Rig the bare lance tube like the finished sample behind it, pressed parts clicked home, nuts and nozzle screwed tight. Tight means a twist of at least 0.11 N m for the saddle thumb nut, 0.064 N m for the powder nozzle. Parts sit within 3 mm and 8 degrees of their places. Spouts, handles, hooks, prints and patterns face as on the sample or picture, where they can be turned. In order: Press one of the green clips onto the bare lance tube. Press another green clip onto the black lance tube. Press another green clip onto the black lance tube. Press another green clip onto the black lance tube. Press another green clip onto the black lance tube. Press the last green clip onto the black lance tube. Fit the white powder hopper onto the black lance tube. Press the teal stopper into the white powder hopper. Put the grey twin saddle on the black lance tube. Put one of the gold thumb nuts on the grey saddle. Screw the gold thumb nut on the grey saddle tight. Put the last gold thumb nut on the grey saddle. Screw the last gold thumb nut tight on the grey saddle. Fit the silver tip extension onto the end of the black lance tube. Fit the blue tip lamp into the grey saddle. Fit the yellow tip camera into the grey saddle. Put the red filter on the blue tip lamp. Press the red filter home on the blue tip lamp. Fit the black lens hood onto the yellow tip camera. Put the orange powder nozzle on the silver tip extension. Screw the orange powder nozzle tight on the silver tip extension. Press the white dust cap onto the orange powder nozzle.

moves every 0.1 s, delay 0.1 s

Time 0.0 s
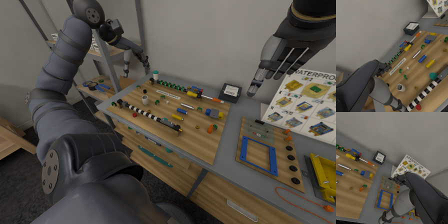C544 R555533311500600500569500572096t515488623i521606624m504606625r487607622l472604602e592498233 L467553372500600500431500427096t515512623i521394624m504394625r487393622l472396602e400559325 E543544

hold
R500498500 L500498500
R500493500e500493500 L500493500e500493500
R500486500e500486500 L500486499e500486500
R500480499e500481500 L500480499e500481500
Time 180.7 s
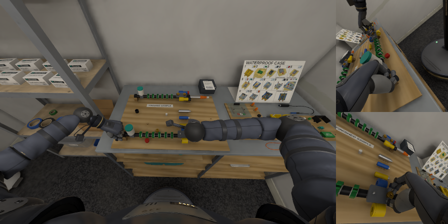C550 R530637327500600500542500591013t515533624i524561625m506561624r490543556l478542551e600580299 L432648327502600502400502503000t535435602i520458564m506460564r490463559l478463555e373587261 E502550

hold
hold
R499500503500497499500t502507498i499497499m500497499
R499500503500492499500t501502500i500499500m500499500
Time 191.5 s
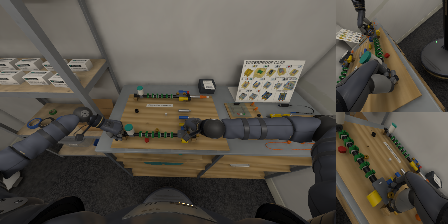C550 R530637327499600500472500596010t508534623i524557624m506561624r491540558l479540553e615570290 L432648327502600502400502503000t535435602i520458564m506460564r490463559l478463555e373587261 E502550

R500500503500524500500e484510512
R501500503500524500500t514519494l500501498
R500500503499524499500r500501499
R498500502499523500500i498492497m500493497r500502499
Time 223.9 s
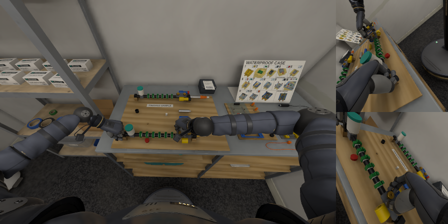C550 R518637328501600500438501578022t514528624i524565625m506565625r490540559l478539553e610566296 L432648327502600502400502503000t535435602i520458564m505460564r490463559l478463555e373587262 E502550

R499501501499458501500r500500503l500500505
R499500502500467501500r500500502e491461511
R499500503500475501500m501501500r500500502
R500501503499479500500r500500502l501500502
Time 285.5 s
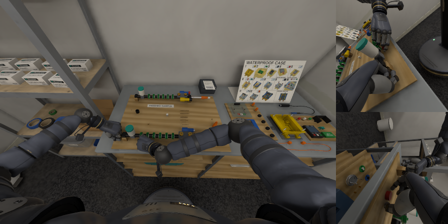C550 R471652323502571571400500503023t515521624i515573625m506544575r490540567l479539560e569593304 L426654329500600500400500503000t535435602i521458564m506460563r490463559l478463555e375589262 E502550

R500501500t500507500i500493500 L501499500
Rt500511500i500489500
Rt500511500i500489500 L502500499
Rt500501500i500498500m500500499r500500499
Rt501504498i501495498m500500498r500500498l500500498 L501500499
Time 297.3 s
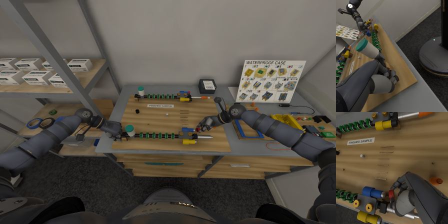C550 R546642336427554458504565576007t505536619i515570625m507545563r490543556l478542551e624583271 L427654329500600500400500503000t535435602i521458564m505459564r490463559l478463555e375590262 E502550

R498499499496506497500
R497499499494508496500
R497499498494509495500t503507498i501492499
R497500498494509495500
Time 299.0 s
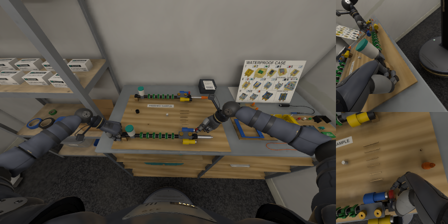C550 R543641335425558468535575555006t505536619i515569624m507545563r490543556l478542551e622580275 L427654329500600500400500503000t535435602i521458564m505459564r490463559l478463555e375589262 E502550

R498500500t504511496
R496500499500499501500i501488497
R495500500500499501500
R495500500i502488497
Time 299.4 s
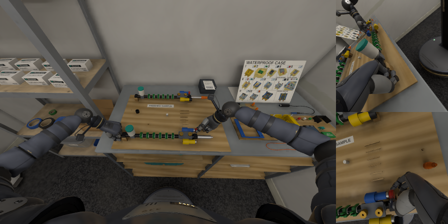C550 R541641334425557467534576556006t505536619i515569624m507545563r490543556l478542551e622581276 L427654329500600500400500503000t535435602i521458564m505459564r490463559l478463555e375589262 E502550

R496500500t504511496
R497500500t505512496
R498500500i501487497
hold
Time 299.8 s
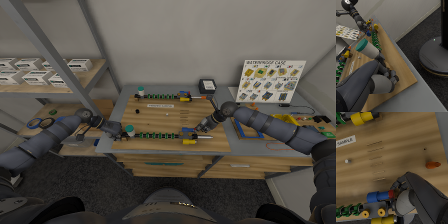C550 R540641335425557467533576556006t506536619i516569624m507545563r490543556l478542551e621581277 L427654329500600500400500503000t535435602i521458564m505459564r490463559l478463555e375589262 E502550

hold
hold
Rt505508498i502488497m500500501r500500501l500500501
Rt508491503i500498499m500499505r500498504l501498503
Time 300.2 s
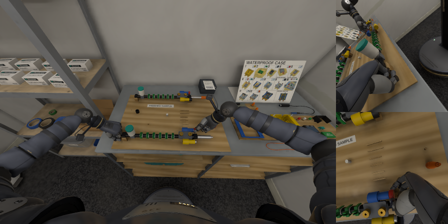C550 R540641335425557467533576556006t506536619i515569624m507545563r490543556l478542551e621581277 L427654329500600500400500503000t535435602i521458564m505459564r490463559l478463555e375589262 E502550

Rt511485505i500501500m500498507r500499503l501497504
Rt513482505i500504500m500498508r500498506l500499503
Rt506484503i500506501m500500506l500500502
Rt500489501i500508501m500501504r500500504l500500502
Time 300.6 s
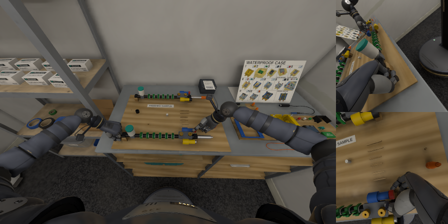C550 R540642334425557467533576556022t518521624i515572624m507543571r490541561l478540555e621581276 L427654329500600500400500503000t535435602i521458564m505459564r490463559l478463555e375589262 E502550

Rt496494500i499508501r500500502
Rr500500502l500500502
Ri500504500r500500502
Rm500500501r500500502l501500502
hold
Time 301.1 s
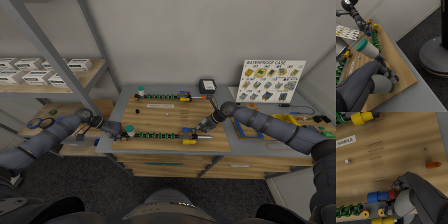C550 R540642335425557467533576556035t515512624i515582625m507544574r490541566l478540558e621581277 L427654329500600500400500503000t535435602i521458564m505459564r490463559l478463555e375589262 E502550

Rr500499501
Rl500500501
hold
Rl500499501
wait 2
R503500500503497502500t500505500i500495500
R506500501505493504500
R508501501507491505500i500495500
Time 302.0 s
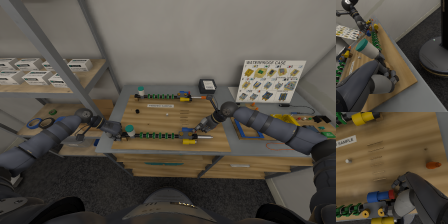C550 R541642335425557466530575559033t515514624i515580625m507544574r490540566l478539560e622581275 L427654329500600500400500503000t535435602i521458564m505459564r490463559l478463555e375589262 E502550

R509501501508489506500t500504500i500495500
R510501501508488506500t500504500i500496500
R510500501508489506500i500496500
R508501501507491505500t500504500i500496500
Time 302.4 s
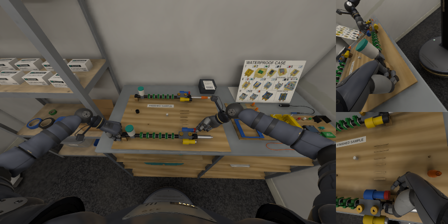C550 R545642335426555460513569571025t515519624i515574625m507544574r490540566l478539560e624582272 L427654329500600500400500503000t535435602i521458564m505459564r490463559l478463555e375589262 E502550

R506500501506492504500t500504500i500496500
R503500500504495502500t500504500i500496500
Rt500504500i500496500
Rt500504500i500496500
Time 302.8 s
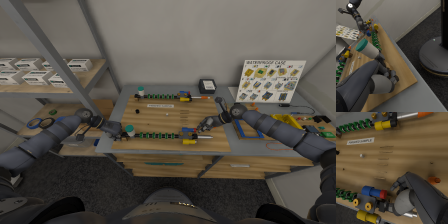C550 R547642335428554457503564577018t515523624i515569625m507544574r490540566l478539560e624583270 L427654329500600500400500503000t535435602i521458564m505459564r490463559l478463555e375589262 E502550

R499500500t500504500i500496500
Rt500504500i500496500
R498500500t500504500i500496500
R498500500t500504500i500496500
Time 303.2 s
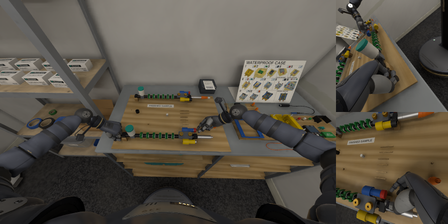C550 R546642335427554458503564577012t515527624i515565625m507544574r490540566l478539560e624583270 L427654329500600500400500503000t535435602i521458564m505459564r490463559l478463555e375589262 E502550

R498500500t499504500i500496500
Rt499504500i500496500
Rt500505500i501495500
Rt500505500i500495500
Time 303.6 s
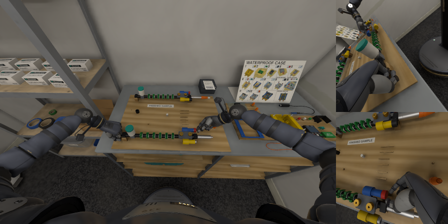C550 R546642335427554458503564576006t515532624i515561625m507544574r490540566l478539560e624583271 L427654329500600500400500503000t535435602i521458564m505459564r490463559l478463555e375589262 E502550

Rt500505500i500495500
Rt500505500i500495500
Rt500505500i501495500
R499500500t500505500i501495500
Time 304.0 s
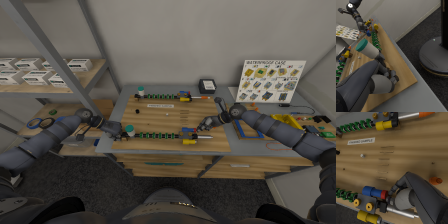C550 R546642335427554458503564577000t515538625i516554626m507544574r490540566l478539560e624583271 L427654329500600500400500503000t535435602i521458564m505459564r490463559l478463555e375589262 E502550

Rt500503499 L501500500
R498499499t502518493i503481492m500500498r500501498l501501499
R496499499t504534483i506467482m500500497r500500497l501500497
R495499499t503525489i504475488m500500497r500500497l501501497 L502500500
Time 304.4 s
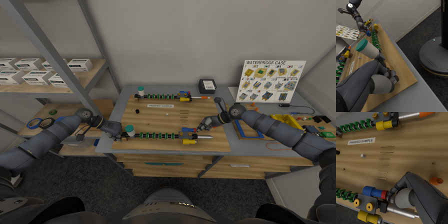C550 R545642335427554458503564577000t515541624i517551626m507544574r490540566l479539559e624583271 L427654329500600500400500503000t535435602i521458564m505459564r490463559l478463555e375590262 E502550

R493498498t502515494i502485493m500500497r500500497 L503500500m500500501
R491498497t503504498i501494498m500500497r500500497l501500497 L504500499
R489498497t502501499i501497499m500500497r500500497l500500498 L506500499
R487498496m500500497r500500497l500500498 L507500499
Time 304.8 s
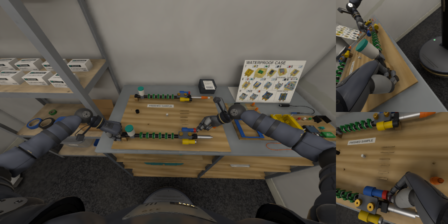C550 R545642335428555458504564577000t513542624i516552626m507544570r490540562l479540556e624583271 L427654329500600500400500503000t535435602i521458564m505460562r490463559l478463555e375590262 E502550

R485498496t502505498i502493498m500500497r500501498l500501499 L507500499
R484498496t504526488i506473486m500500499 L508500499
R483498496t508542473i511457469m500500499r500502499
Rt510546466i513451460m500501498r500501499l500501499 Li500499500
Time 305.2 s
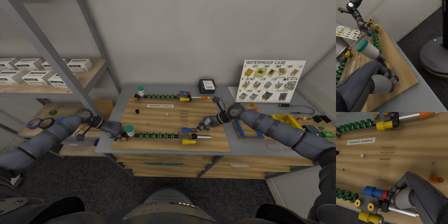C550 R544641335428556459506564577000t513544623i516552626m507544567r490541559l479540554e623583271 L427654329501600500400501503000t535435602i521459563m505461560r490463559l478463555e374590262 E502550

Rt511544467r500501498l500501498 Lm501498505
Rt513540470i512454461m500500497r499501498
Rt512528480i506474477m500499499r499501498l500501498 Lm501497506
Rt511524484i501493495m500498500
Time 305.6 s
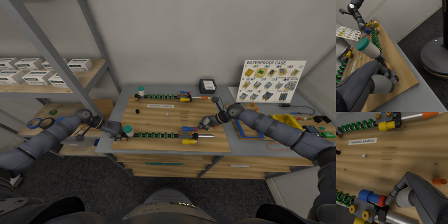C550 R542641334428555458504564577000t510562613i523519605m506548564r490542557l478541552e624583272 L428654329502600500400502503000t535435602i521458563m506461562r490463559l478463555e375590261 E502550

Ri501493496r500501499 Li500500501m499497506
Rt510521484i503492493m500499500r500501498l500500499 Lm499496506
Rt507516489i503495497m500500499r500501498l500501498
Rt505509494i502500501m500501498r500501498 Lm500496506
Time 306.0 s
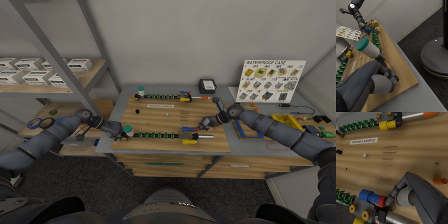C550 R543641334427554457503564577000t511563613i522522610m506549565r490543556l478542551e623583271 L427654329502600500400502502000t535435602i521458564m505461563r490463559l478463555e375590261 E502550

Rt503501500i501508507m500501498r500501498l500501498 Lm500496506
Rt502495503i500513510m500501498r500501498
Rt501488505i499519511r500501498l500501498
Rt501482507i500525513m500500498l500500499 Lm500496506
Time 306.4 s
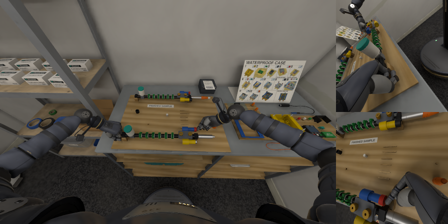C550 R543641334427554457503564577000t511560615i521525612m506551565r490544554l478543549e623583271 L427654329502600500400502502000t535435602i521458564m505460563r490463559l478463555e374590261 E502550

Rt503483506m500497500r500500502l501498502
Ri506526515m500496501r500499504l501497504
Ri504525514m500495502r500498505l501498505
Rr500498504l501499504
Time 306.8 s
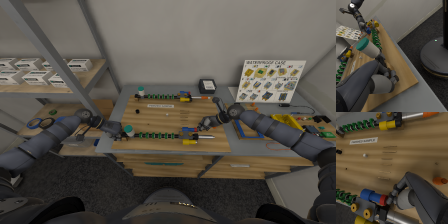C550 R543641334428554457503564577000t509547619i519529614m506548565r490543555l478542550e623583271 L427654329502600500400502502000t535435602i521458564m505460564r490463559l478463555e374590262 E502550

R487499498t502496501m501498502r500499503 L509501499
Rl501499502
Rr500500501
Rt502497502i504520510
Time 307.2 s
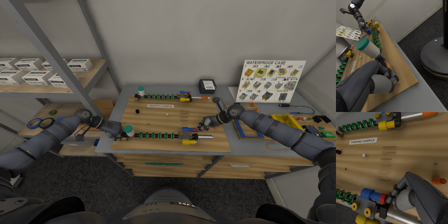C550 R543641335428555458503564577000t508545619i519531616m507545568r490541560l479540554e623583271 L427654329502600500400502502000t535435602i521458564m505460564r490463559l478463555e374590261 E502550

hold
Rt502498501m500499500
R488499499 L509501498
R489499500i505519509 L508501498
R490498500
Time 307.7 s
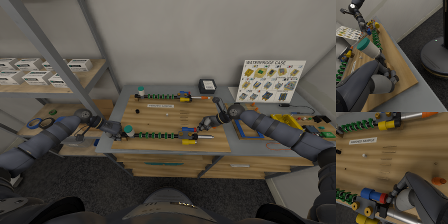C550 R543641335428554458503564577000t507544620i519532617m507544568r490541560l479540555e623583271 L427654329502600500400502502000t535435602i521458564m505460564r490463559l478463555e374590261 E502550

R491498500 L507501499
R491499501t502498501
R491499502i505517508 L507501499
R492499502
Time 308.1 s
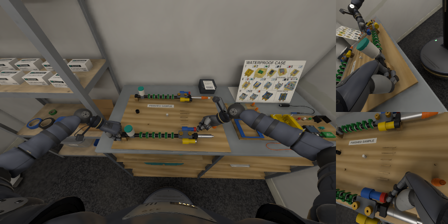C550 R544641336428555457504564577000t507544620i519534618m507544568r490541560l479540555e623583272 L427654329502600500400502502000t535435602i521458564m505459564r490463559l478463555e375590262 E502550

Ri505516507
R491499499t501499501 L506501499
hold
Rt501499501
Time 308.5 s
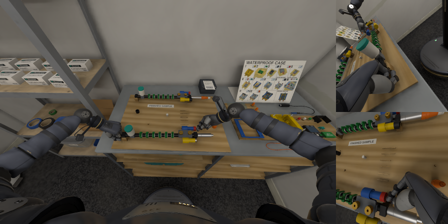C550 R544641337428555458504564577000t507544620i519535619m507544568r490541560l479540555e623583272 L426654329502600500400502502000t535435602i521458564m505459565r490463559l478463555e375590262 E502550

Lm500498504
hold
R491499497
R491499496 Lm500498503
R491500496
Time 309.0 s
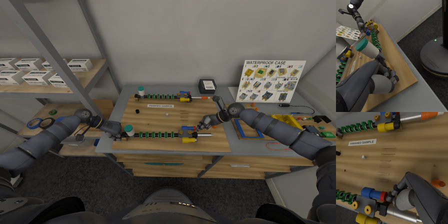C550 R544641336428555458504564577000t507544620i520536620m507544568r490541560l479540555e623583272 L426654329501600500400501502000t535435602i521458564m505460565r490463559l478463555e375590262 E502550

R491501496
R491502496
R492504497 L507500498m500498503
R492505497
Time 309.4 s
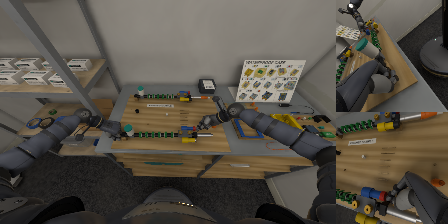C550 R544641336428555458504564577000t507544620i519535619m507544568r490541560l479540555e623583272 L427654329501600500400501502000t535435602i521458564m505460564r490463559l478463555e375590262 E502550

R493507497 L507500499
R493508497
R493508497
R493507497
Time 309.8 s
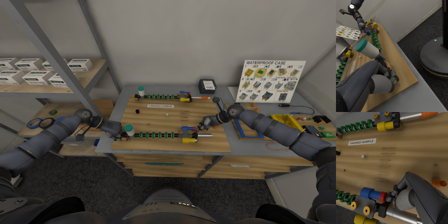C550 R544643336427554458503564577000t507543620i519534619m507544568r490541560l479540555e623584272 L427654329501600500400501502000t535435602i521458564m505460564r490463559l478463555e375590262 E502550

R493506496 Lm500497503
hold
hold
hold
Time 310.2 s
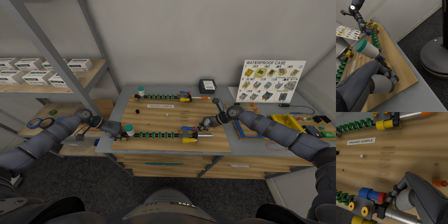C550 R544644336427554458503564577000t507543620i519534619m507544568r490541560l479540555e623584272 L427654329501600500400501502000t535435602i521458564m505459564r490463559l478463555e375590262 E502550

hold
R492502498
Lm500498503
R493501498
R493500498
R493499497 Lm501499504
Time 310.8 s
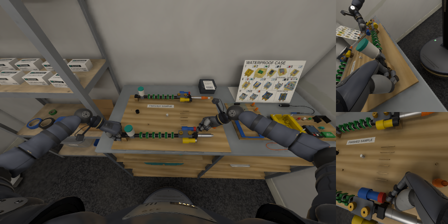C550 R544644336427554458503564577000t507544620i519535619m507544568r490541560l479540555e622585272 L427654329501600500400501502000t535435602i521458564m505459564r490463559l478463555e375590262 E502550

hold
R493499497
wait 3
R493499497 Lm499498503
Rt502499501
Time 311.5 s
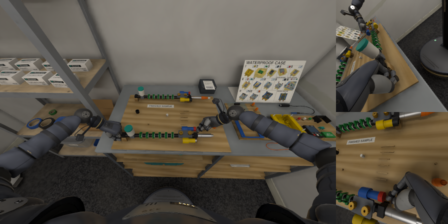C550 R544644335428555458504564577000t507544620i520537620m507544568r490541560l479540555e623584271 L427654329501600500400501503000t535435602i521458564m506460564r490463559l478463555e375590262 E502550

R492498497
R492498497
Rt502499500i503512505
hold
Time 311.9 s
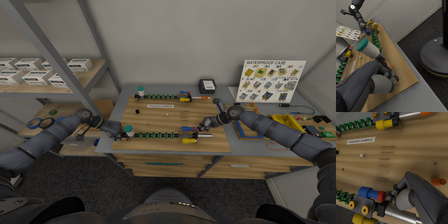C550 R544643335428555458504564577000t508544621i520538621m507544568r490541560l479540555e623584271 L427654329501600500400501502000t535435602i521458564m505460564r490463559l478463555e375590262 E502550

hold
R492499497 Lm500497503
hold
R492499497
R492499497
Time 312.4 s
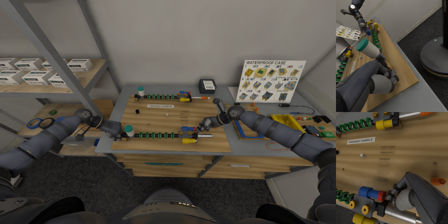C550 R544643335428555458504564577000t508544620i520540621m507544568r490541560l479540555e623584271 L427654329501600500400501502000t535435602i521458564m505459564r490463559l478463555e375590262 E502550

Rt502499501
Lm501498503
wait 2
R492500498
R492501498 Lm500499504
R492503498
R492504497
R493506497 Lm499498503
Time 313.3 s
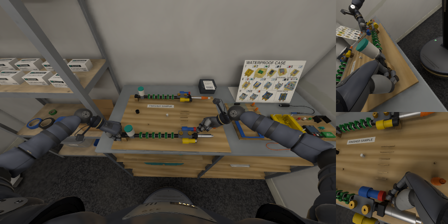C550 R544644335428555458504564577000t508544621i520538621m507544568r490541560l479540555e623584271 L427654329501600500400501502000t535435602i521458564m506460564r490463559l478463555e375590262 E502550

R493507498e498501503
R492505499
R492503499
R492503499i502509503
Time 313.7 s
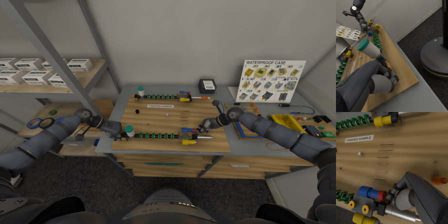C550 R545646334428555458504564576000t508544621i521541622m507544568r490541560l479540555e623584271 L427654329501600500400501502000t535435602i521458564m505460564r490463559l478463555e374590262 E502550

R492503498
Ri502510504
hold
hold
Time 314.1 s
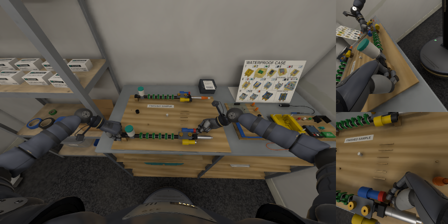C550 R544647335428555458504564577000t508544621i520539620m507544568r490541560l479540555e623585271 L427654329501600500400501503000t535435602i521458564m505460564r490463559l478463555e375590262 E502550

hold
R495501498 L504501499m501497503
R497500499 L502501499
R499500500 L501501499
R501500501 L500501500
R504500501 L500501500m500499502
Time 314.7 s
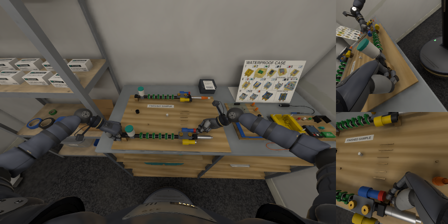C550 R545647335427554458503564577000t508544621i521543623m507544568r490541560l479540555e623584271 L427654329501600500400501503000t535435602i521458564m506458566r490463559l478463555e375590262 E502550

R508499501 Lm500500502
R510497501t503518492i503483492m500500501r500500501 Lm500501501
R509495502t507535479i507465476m499500500r499500500 L500500499m500501500
R505497501t509542469i512458464m500501498r499501498l500501499
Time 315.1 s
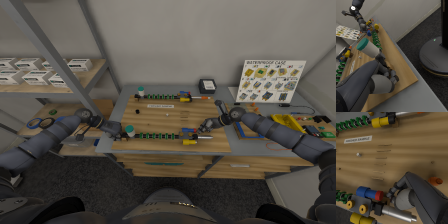C550 R548646335427554458503564577000t508553617i519536619m507544568r490541560l479540555e624583270 L427654329500600500400500503000t535435602i521458564m506459567r490463559l478463555e375590262 E502550

R502499501t508528481i510476479m500500497l500501498 Lm499501499
Rt505514492i505499499m500501498r500501497 Lm499500500
R500500500t504504499i503508508m500501498l500501498 Lm499501498
Rt503499501i499512509r500501498l500501498
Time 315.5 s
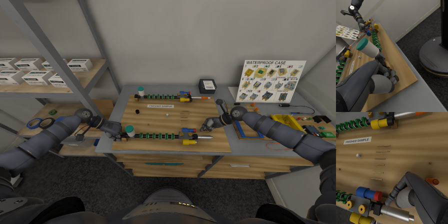C550 R549645335427554458503564577000t508560613i523522609m506548566r490542558l478541553e624583270 L427654329500600500400500503000t535435602i521458564m505459566r490463559l478463555e375590262 E502550

Rt501492504i502518511m500501498r500501498 Lm500501498
R500500499t500484507i502522511m500501498r500501498l500501498
Rt500483507i503521510m500498499r500501498
Rm500496501r500500501l501499501
